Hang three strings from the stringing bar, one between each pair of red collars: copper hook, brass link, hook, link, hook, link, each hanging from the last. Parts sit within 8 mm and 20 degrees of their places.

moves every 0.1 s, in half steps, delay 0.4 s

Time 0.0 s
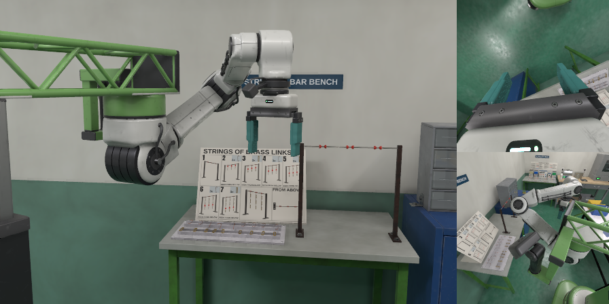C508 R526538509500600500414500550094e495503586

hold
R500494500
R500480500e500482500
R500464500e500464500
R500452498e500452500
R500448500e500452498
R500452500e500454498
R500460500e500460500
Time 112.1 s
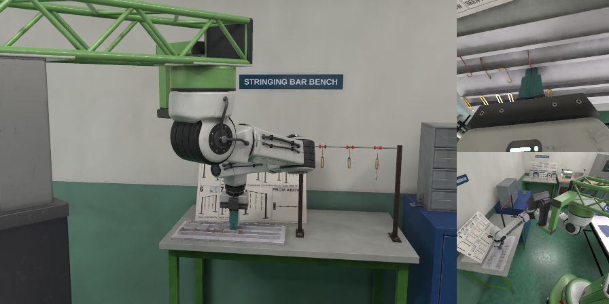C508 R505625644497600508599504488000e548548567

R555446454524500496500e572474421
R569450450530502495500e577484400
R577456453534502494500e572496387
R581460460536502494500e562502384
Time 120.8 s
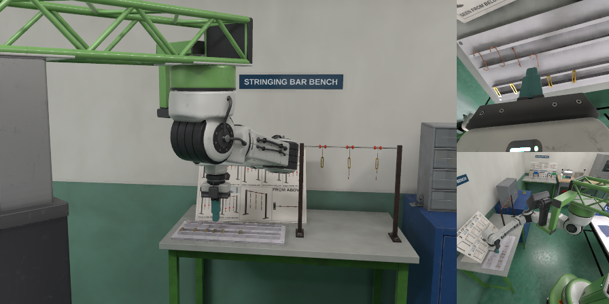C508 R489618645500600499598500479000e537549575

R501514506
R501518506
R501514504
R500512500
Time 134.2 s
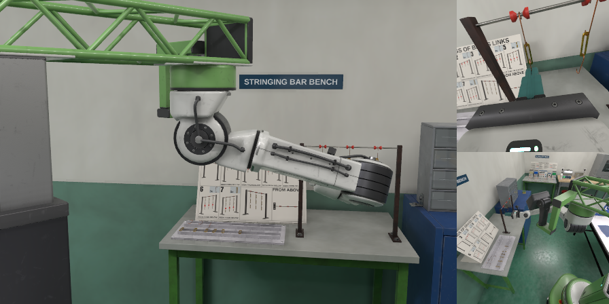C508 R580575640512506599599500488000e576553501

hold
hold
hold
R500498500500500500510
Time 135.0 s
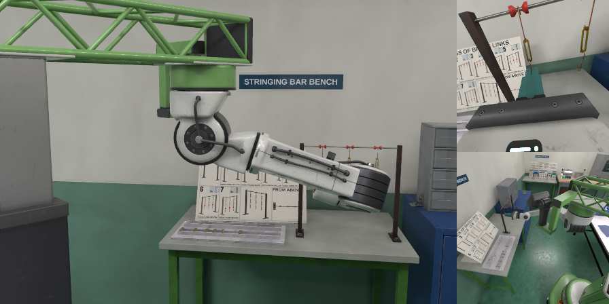C508 R580576640513502599599500487000e575556501

hold
R498500490
R494500477
R485502460
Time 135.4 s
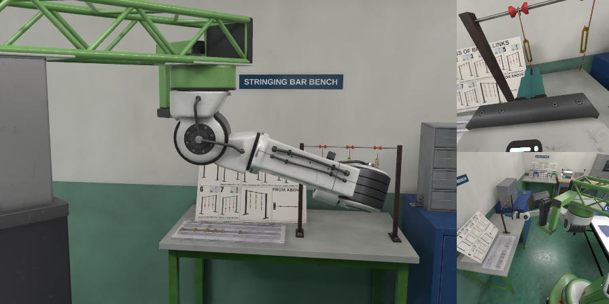C508 R580576640513502599599500487008e575556501

R473506448
R458512440
R435518440
R418524447500500500508
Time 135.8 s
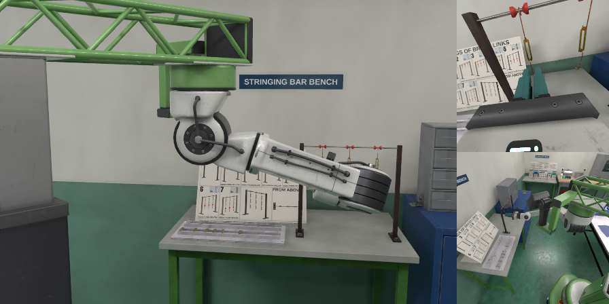C508 R580576638513502599599500487011e575556499

R406532461e493510481
R411530476492504501500e511480514
R427526490478512504500e528446544
R447524497468516505500e533426565
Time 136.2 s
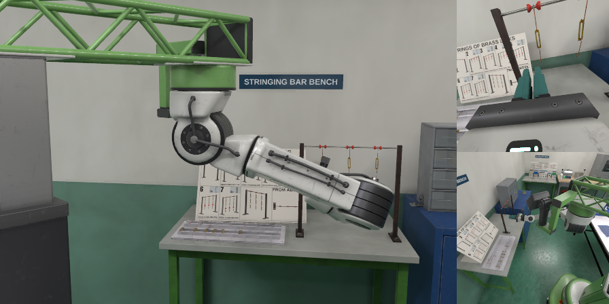C508 R571579626513502599599500487011e573562487

R459522499464518506500
R463518498465518508500
R464516500465516510500
R466516502465516512500
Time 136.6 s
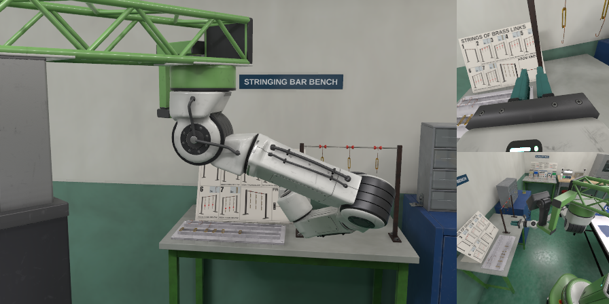C508 R553584620517509598599501483019e574558489

R468514503463516512500
R468514503463514512500
R468514501463512512500
R470516501464510514500
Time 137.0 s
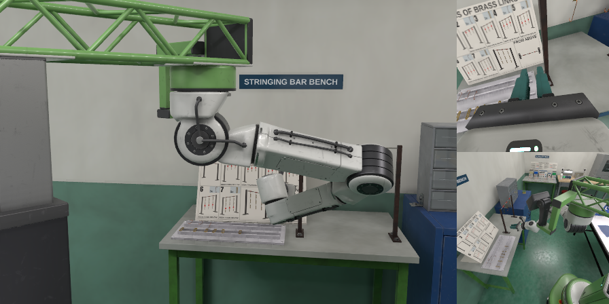C508 R545589620527534590596500471019e579544504

R470514503464508516500
R472516503464506516500
R472516503464504516500
R470516503464500516500
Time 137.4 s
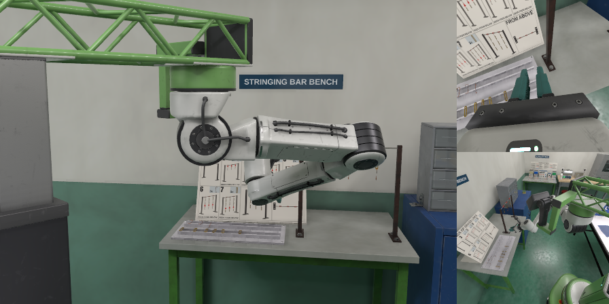C508 R539592620531558575592500462019e578533519

R470516503462498516500
R472516505462496516500
R472516505464494516500
R472518503464490514500
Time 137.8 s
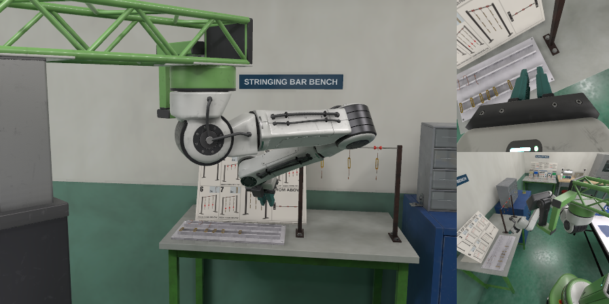C508 R533596621526578556591500458019e575523531

R472518503466488514500
R472520505466488514500
R472520505465488512500
R470522505463486510500
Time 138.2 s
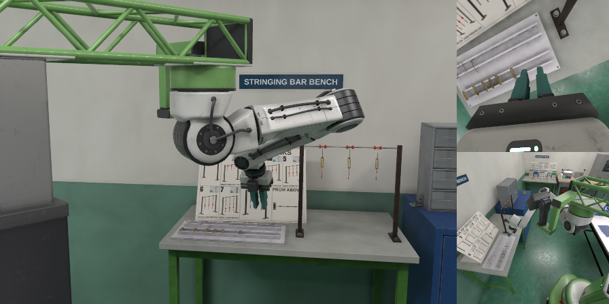C508 R527599622515593534592500461019e570514541

R470526505465484510500
R470528505467484508500
R472530505469484507500
R473530507470486505500
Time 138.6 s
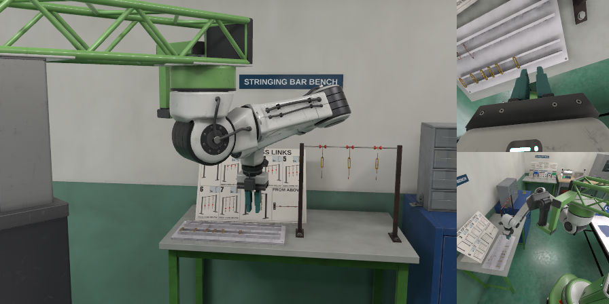C508 R521604623504599511595500469019e564513551

R477534506476488504500e453530548
R481534507486492502500e463526536
R489532508
R493524507
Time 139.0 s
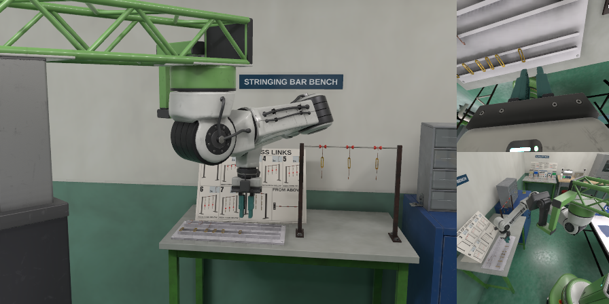C508 R515610624497599486598500480019e555520563

hold
hold
R500500500
hold
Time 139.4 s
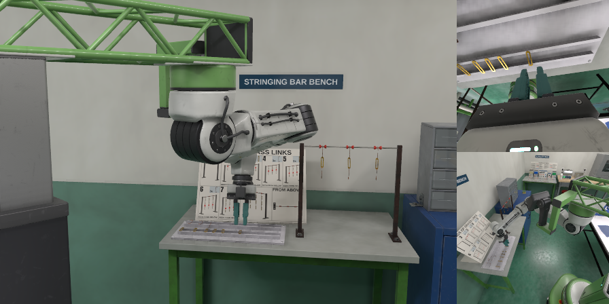C508 R511617626496597474599500486019e548526570

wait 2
R500506500498500500500
R500514500
R498516500
R500514500500500498500
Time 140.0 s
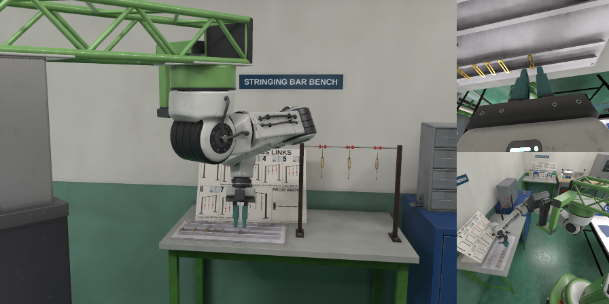C508 R510618627496597475599500486019e547527571

R500512502
R500510500
R500508500
R500506500
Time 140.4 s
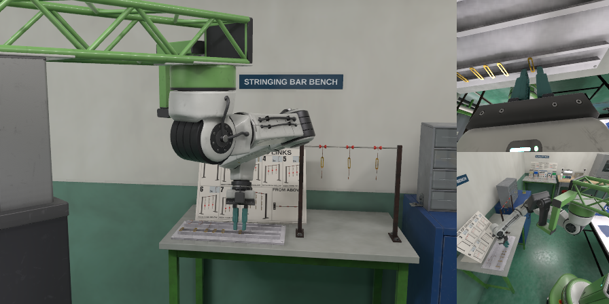C508 R510621627496596474599500486019e546529571

hold
hold
R500498498500500500482
hold
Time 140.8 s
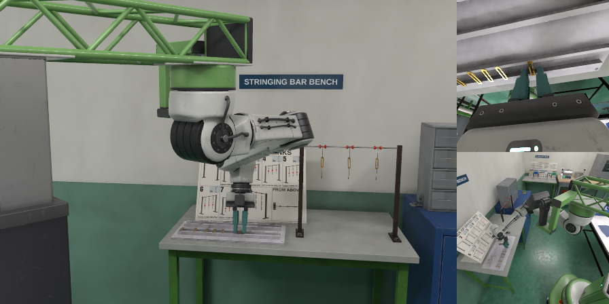C508 R510623627497596473599499486019e546531572

hold
R500500500
hold
hold
R500498500
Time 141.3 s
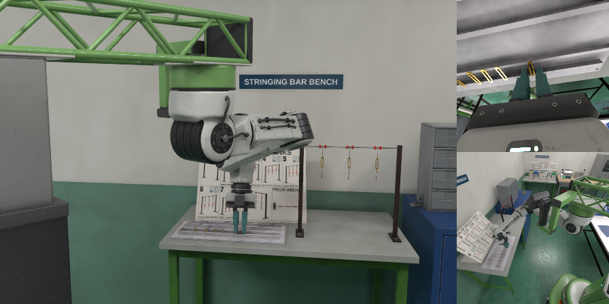C508 R510623627497596473599499486012e546531572

R500486500
R504472499
R511456494502500500500e514466489
R522446486504500499500e525454480
R539438479512500498500e545444456
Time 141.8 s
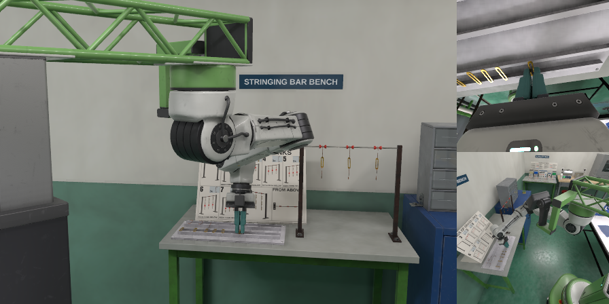C508 R510623627497596473599499486008e546531572

R554434473520500499500e562438433
R570434468528500497500
R577440465532500497500
R584450468536500496500
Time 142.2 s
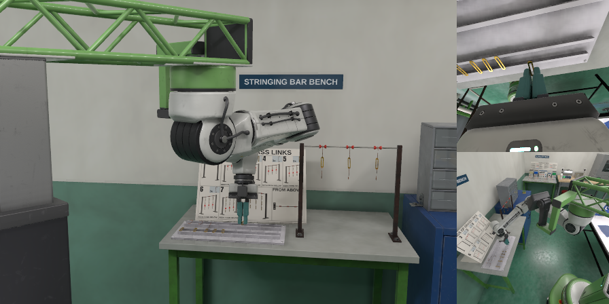C508 R514613625498597476599499486008e549525569

R585458472538500496500e556462387
R583466476537500494500
R582470478537500494500
R580476483538500496500
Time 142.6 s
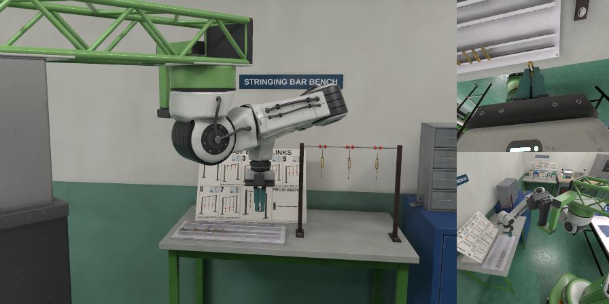C508 R529600618500600497599500486008e563512551

R581478487538500496500
R579482489538500496500
R579482489540500495500
R580486491539500493500
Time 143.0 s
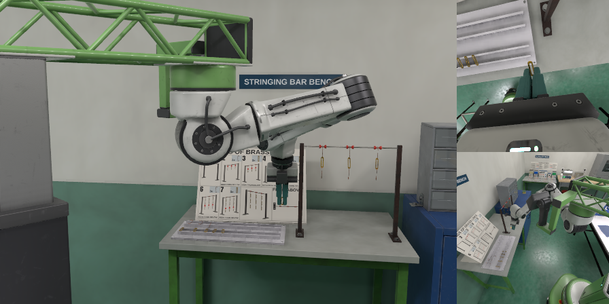C508 R546593613504597524599499486008e574507527

R580488493539500493500
R583488498540500495500
R585490500538500496500
R586492504538500496500
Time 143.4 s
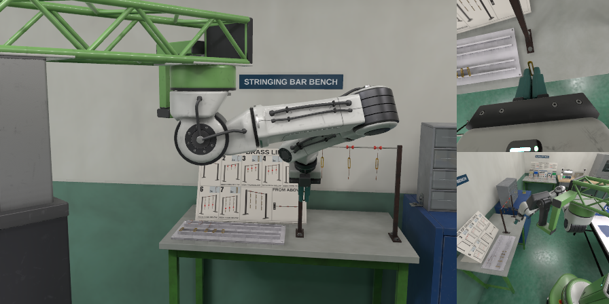C508 R563589611507586550599500486008e579513504

R588494506539500493500
R593496511539502493500
R596498518540502495500
R600500530538500496500
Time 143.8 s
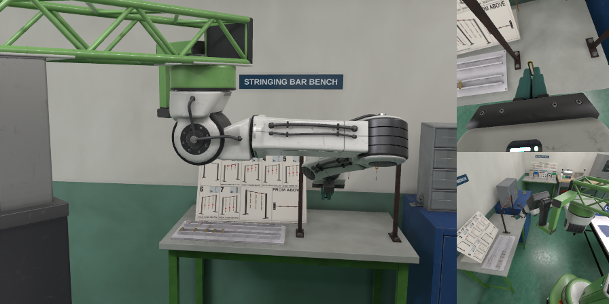C508 R580587610510569572599500486008e579528486

R602502538536500494500
R593506547530500495500
R582508553524502496500
R564506556514502498500
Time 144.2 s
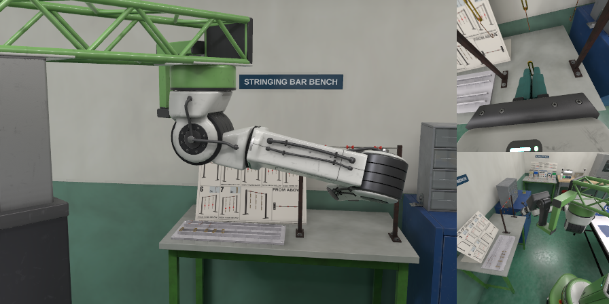C508 R600586613513546588599500486008e576545479

R545506553
R528500544
R514500534
R505498519
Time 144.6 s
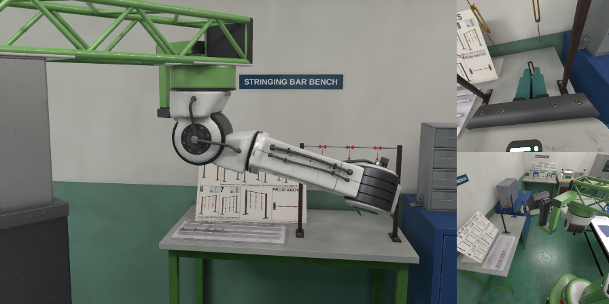C508 R619588623514527595599499486008e576553490

R501498508
hold
hold
hold
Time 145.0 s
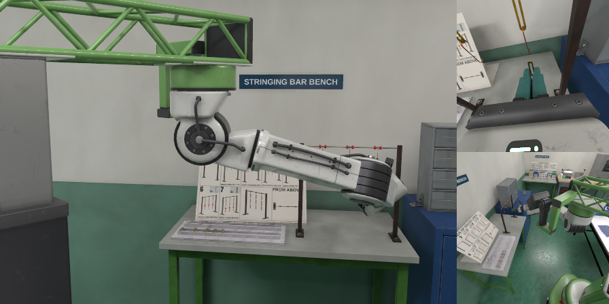C508 R625589632514526595599499486008e577552502

R502496514
R506492525500500502500
R506486525
R505482515
R501480506
R498480500
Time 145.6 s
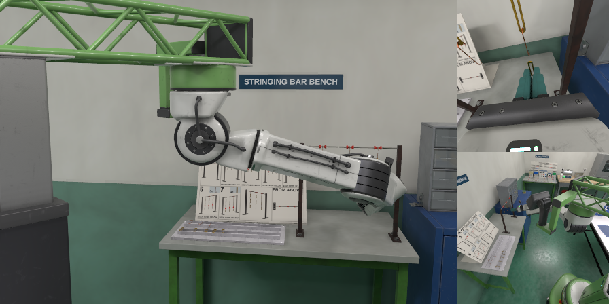C508 R625588633514526595599499485008e577551504

R499484494
R499490492
R498496490
R496500490
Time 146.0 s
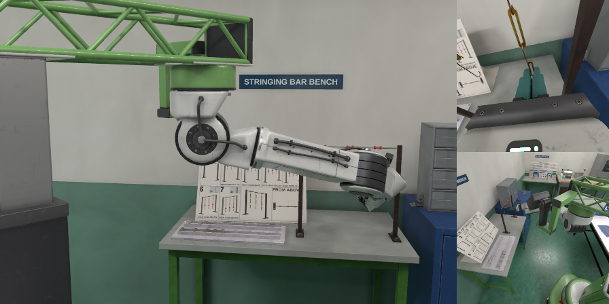C508 R626585637514527595599500485008e577548508

R499506492
R499510496
R500510498
R500508500
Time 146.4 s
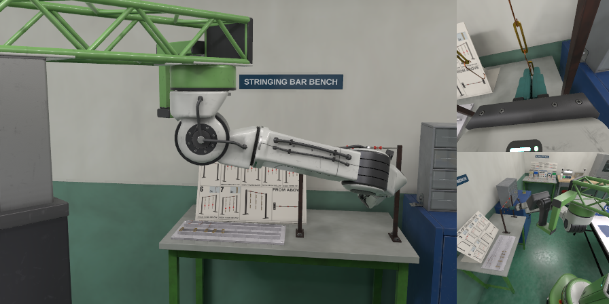C508 R626583635514527595599500485008e578547506

R500504500
hold
hold
hold
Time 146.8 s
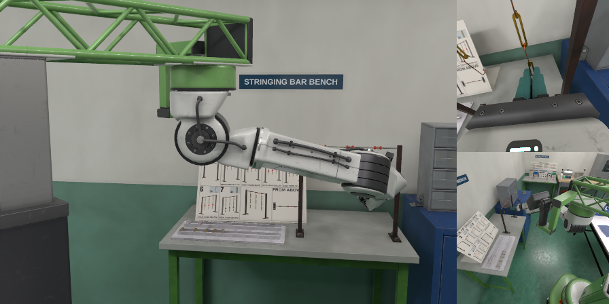C508 R625585634514527595599500485008e577549505

R500500500500500500511
hold
hold
hold
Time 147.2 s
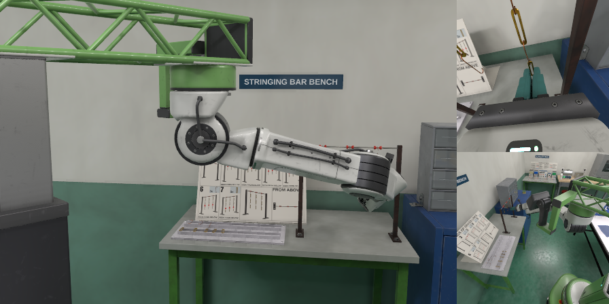C508 R625585634514527595599500485008e577549505

hold
hold
R496498490
R492494477
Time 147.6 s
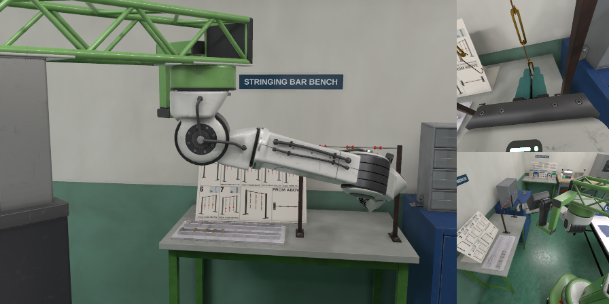C508 R625585634514527595599500485010e577549506

R484494462498500500500
R470492452
R453492447492504501500
R436490444484508503500e487522419
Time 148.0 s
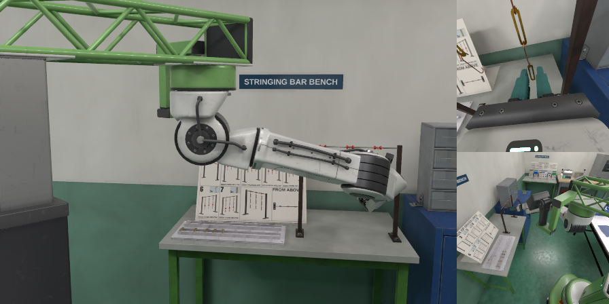C508 R625585634514527595599500485019e577549505

R418490447478512504500e484522428
R405494451472514505500e487514445
R402496461468516505500
R402498470467516508500
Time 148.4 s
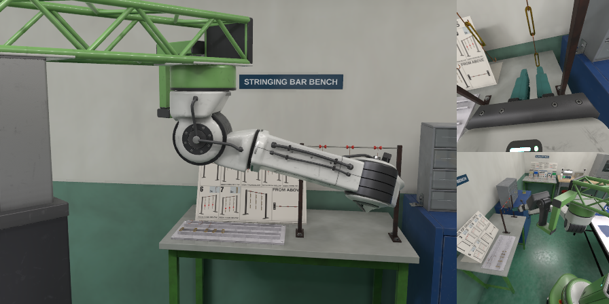C508 R619584624515529594599500484019e577551492

R405500479465516510500
R404504485465514510500
R405506491463512512500
R408508495464510514500
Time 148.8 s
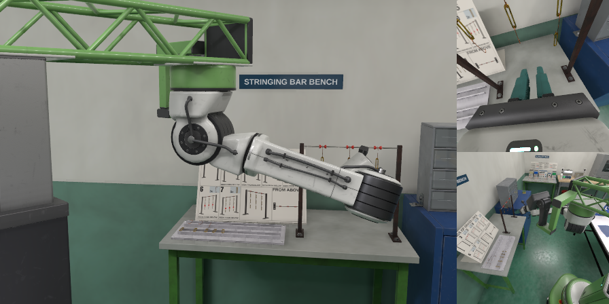C508 R600582614523547585597499474019e574554480

R409508499462508514500
R409510503462506514500
R410510505464502514500
R410512507464500514500
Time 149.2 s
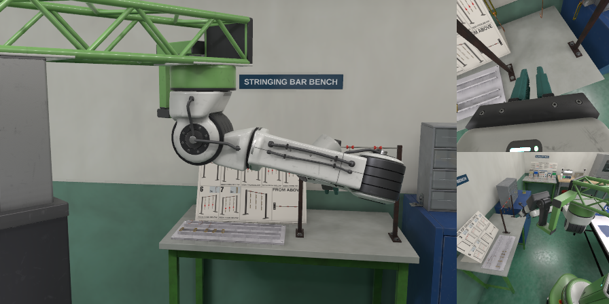C508 R581583610527567569593499464019e577545486

R412512508464496514500
R413514510464492514500
R415516510464490514500
R413518512466488514500
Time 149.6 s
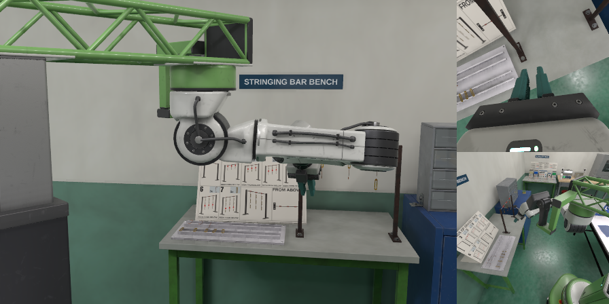C508 R562585611522585548592498461019e580532503

R415522516465486512500
R416526518467484511500
R414530520467484510500
R412534521467482508500
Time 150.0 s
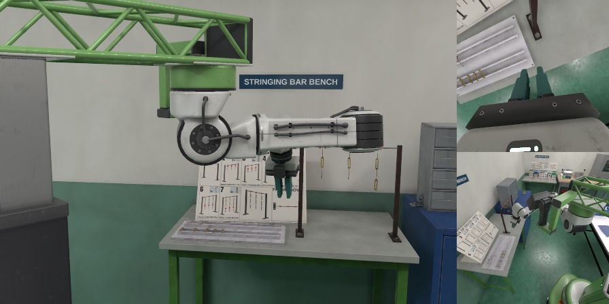C508 R544588613511596525594498465019e577526523

R411542523469482507500
R413550527471482507500
R417556528474484504500e422532590
R426560529480486503500e425532575
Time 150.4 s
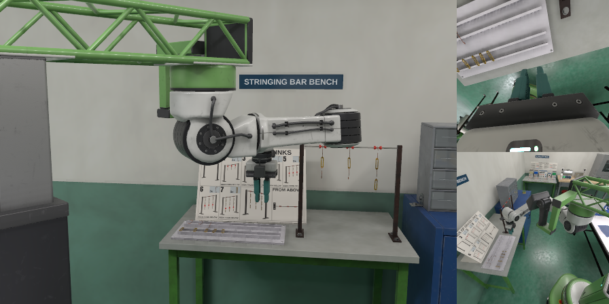C508 R526594617502600501597499476019e569526543

R441558526488492502500
R455554524
R469544521
R480536515
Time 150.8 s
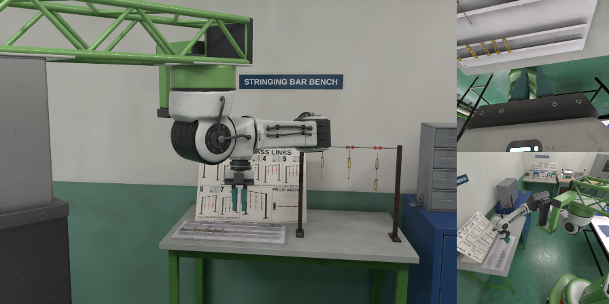C508 R507604622498598479599500489019e555533563

R491522510500500500500
R497510505
hold
hold
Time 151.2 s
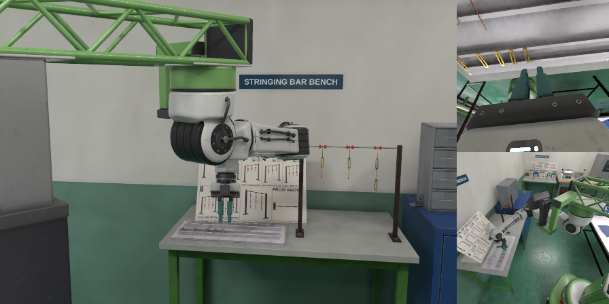C508 R497615627498596473600500493019e544540572

hold
R500506500502498500500
R500512500
R500514500
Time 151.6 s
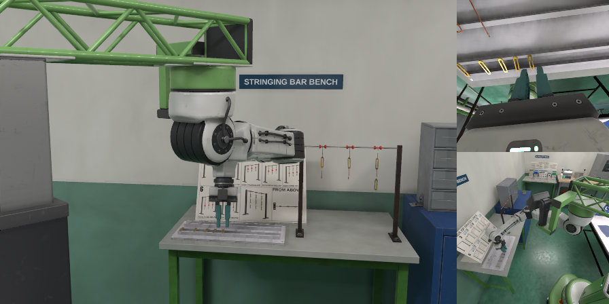C508 R496619629498596473600500493019e541542574

R498514502
R498512500
R500510500
R502506500
R500504500
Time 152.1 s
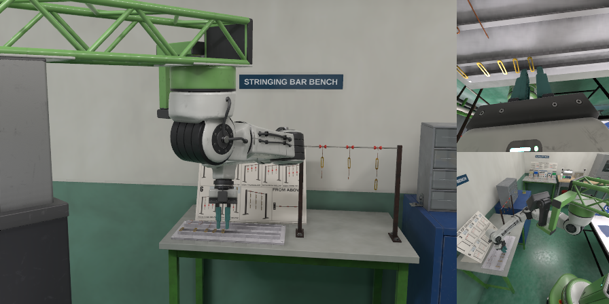C508 R496621629499597474600500494019e541543573

R500502500e498494502
hold
hold
R500500498500500500482
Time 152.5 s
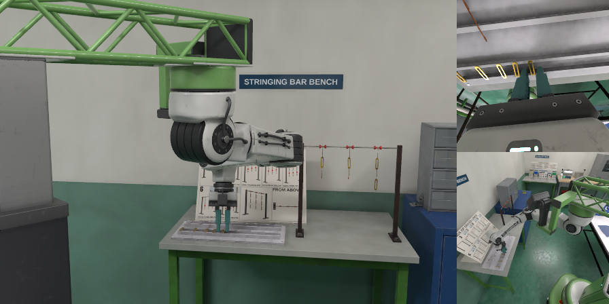C508 R496623629499597474600500494019e541545573

hold
hold
hold
hold
hold
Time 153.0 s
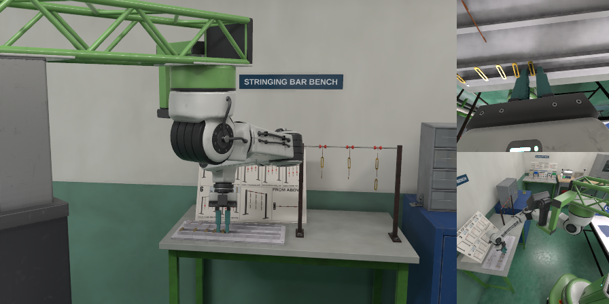C508 R496623629499597474600500494019e541544574

R500496500
R502486500
R506472501502500500500
R518458497504502499500
R531450493506504499500
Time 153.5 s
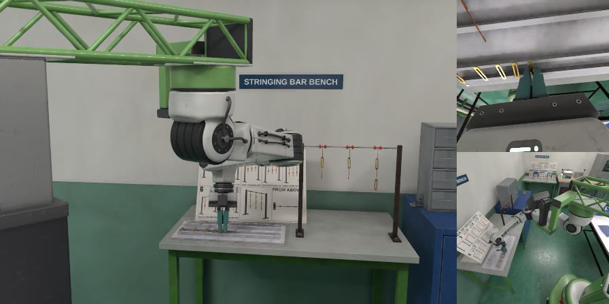C508 R496623629499597474600500494008e541544574

R555450487514510498500
R570456482524516496500e575464437
R580462481530518495500
R578470481532518495500
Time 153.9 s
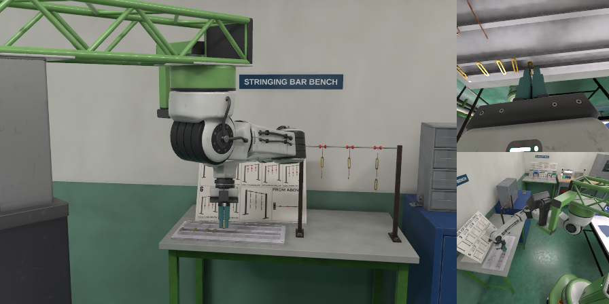C508 R497618629499597476600500493008e543541572

R576476483531518493500
R573478486533518492500
R571480488533518490500
R571482488535516488500
